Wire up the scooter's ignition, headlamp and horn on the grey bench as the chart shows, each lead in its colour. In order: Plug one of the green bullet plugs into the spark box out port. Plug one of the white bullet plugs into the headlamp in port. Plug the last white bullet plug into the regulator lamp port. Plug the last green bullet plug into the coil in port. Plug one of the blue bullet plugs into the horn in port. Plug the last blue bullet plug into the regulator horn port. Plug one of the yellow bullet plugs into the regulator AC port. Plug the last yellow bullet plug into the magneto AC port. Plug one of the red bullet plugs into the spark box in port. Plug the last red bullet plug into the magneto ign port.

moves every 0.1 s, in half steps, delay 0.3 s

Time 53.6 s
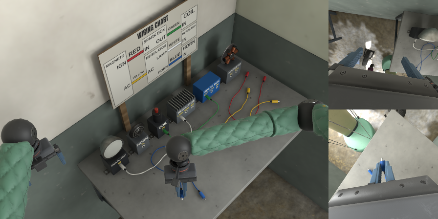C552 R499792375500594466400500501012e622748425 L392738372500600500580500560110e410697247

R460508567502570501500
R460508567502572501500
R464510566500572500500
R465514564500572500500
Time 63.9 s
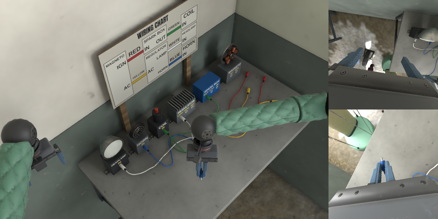C552 R519789394495594466401500515012e647740431 L392738372500600500580500560110e410697247

R497506610500574500500
R500508610500574500500
R501510612502576501500
R502512608502576501500
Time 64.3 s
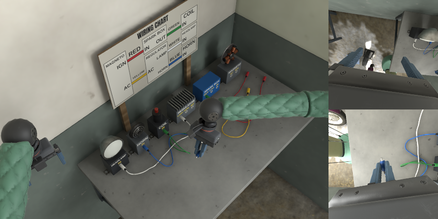C552 R518790417478594474424500565012e657740430 L392738372500600500580500560110e410696247

R501518600503576500500
R501522592503576500500
R501526582502574501500
R504532579500576500500
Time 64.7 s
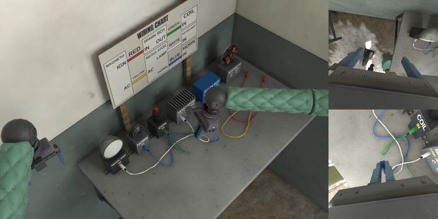C552 R518793441467594488469501595012e661742428 L392738372500600500580500560110e410696247

R504536572501574498500
R503540571503574500500
R496548573503570500500
R486550573501562498500e427528486
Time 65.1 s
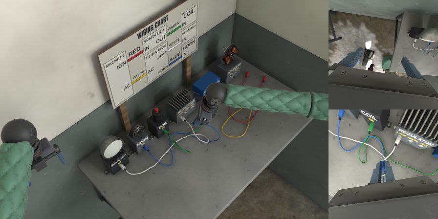C552 R518799459466594507524501597012e660747425 L392738372500600500580500560110e410696247

R480544555501538498500e429516493
R478532538502518501500
R488516519
hold
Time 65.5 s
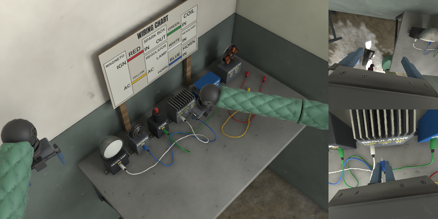C552 R517809475475594522568501574012e651753421 L392738372500600500580500560110e410697247

hold
R502496497500500500500
hold
R500498500
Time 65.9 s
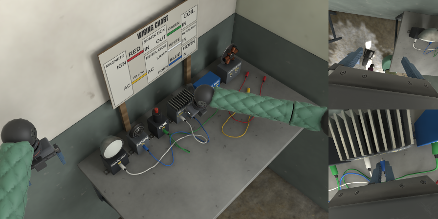C552 R514814481476594525573500568012e646754420 L392738372500600500580500560110e410696246

hold
hold
hold
hold
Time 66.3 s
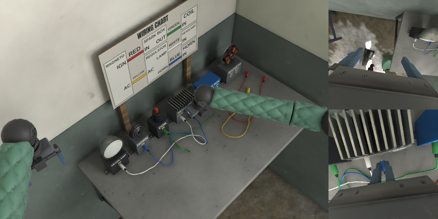C552 R514814480476594525573500568012e645754420 L392738372500600500580500560110e410696246

hold
hold
R498496503
R494496508501500498500
R491496511
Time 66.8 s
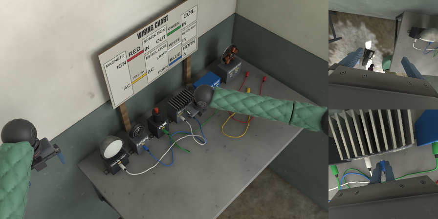C552 R514814480476594525573500568012e645754420 L392738372500600500580500560110e410696246

R491498511
R491496511
R488498516502500504500
R484500520503500505500
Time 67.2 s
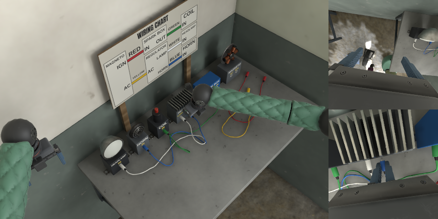C552 R512813482477594525573499568012e643754420 L392738372500600500580500560110e410696246

R480500522506500505500
R481500524508500506500
hold
R490500515503500505500
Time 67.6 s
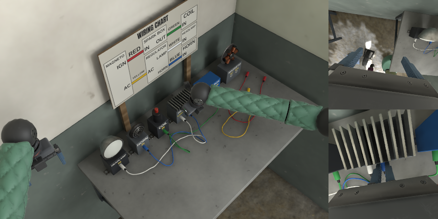C552 R511813484477594525574500568012e641754421 L393738372500600500580500560110e410697247

R498498506502500501500
R500498503500500500500
R503498500
hold
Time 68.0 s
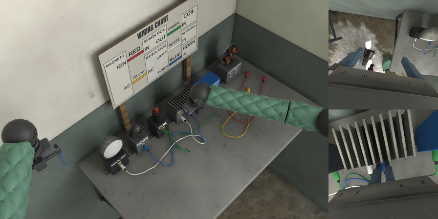C552 R511813484477594525574500568012e640754421 L393738372500600500580500560110e410697248

hold
hold
hold
R499498502
